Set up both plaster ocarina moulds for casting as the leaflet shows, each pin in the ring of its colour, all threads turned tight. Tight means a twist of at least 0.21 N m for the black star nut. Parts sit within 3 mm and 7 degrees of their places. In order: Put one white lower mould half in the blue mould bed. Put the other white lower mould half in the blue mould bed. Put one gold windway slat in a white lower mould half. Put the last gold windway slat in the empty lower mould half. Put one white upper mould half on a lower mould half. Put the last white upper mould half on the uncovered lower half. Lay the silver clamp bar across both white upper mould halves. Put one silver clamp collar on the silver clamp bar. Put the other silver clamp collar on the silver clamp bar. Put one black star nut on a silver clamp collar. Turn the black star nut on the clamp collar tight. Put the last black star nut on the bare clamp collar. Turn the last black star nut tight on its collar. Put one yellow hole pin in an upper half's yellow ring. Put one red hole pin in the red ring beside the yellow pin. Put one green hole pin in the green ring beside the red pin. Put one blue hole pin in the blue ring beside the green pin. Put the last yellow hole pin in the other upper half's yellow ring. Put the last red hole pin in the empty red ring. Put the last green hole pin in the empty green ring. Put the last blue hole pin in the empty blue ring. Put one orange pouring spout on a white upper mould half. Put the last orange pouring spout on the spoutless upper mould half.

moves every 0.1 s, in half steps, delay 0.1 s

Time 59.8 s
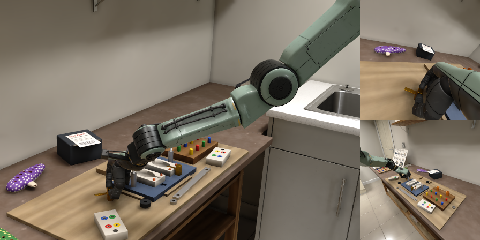C519 R458660544474597501472492596005t522537629i524570631m508552589r487549580e562570526

Rt500499500i500499500
Rt501502499i501497498m500500499r500500499
Rt501505497i501495496m500500496r500500496
Rt501508496i501493496
Rm500500496r500500496
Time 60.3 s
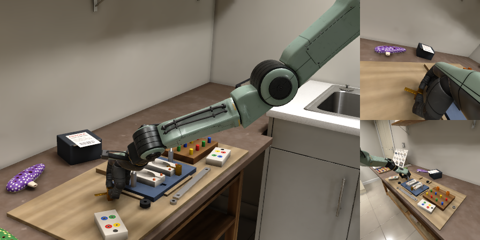C519 R459660544474597501472492596003t522538628i525568630m508553587r487549577e562570526

Rt501508497i502492497m500500496r500500497
Rm500500496r500500497
Ri501492497m500500496r500500497
R500498500m500500496r500501497
R500490500
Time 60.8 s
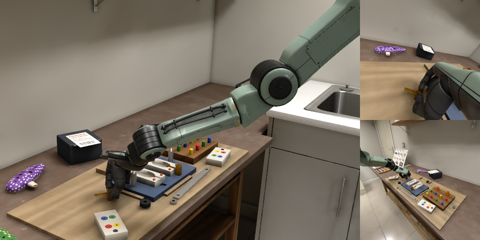C519 R458660544474597501472492596002t522539628i525568631m508553580r487549572e562570526

R502482500m500500497r500501497
R506464503498504500500
R509446505498506500500m500501498r500501498
R519438508500512500500
R538432516500526500500m500501499r499502499
